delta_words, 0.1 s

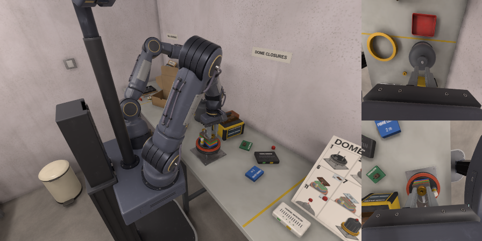R 122 541 697, 0 100 0, -90 0 -43, 24. L 119 479 1084, 0 100 0, 86 0 51, 16. Base. Camera 1548, -4 54 84, 100 7 0

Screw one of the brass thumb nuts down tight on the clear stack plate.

R away 1 cw 30 close 24 L right 0 B500500500
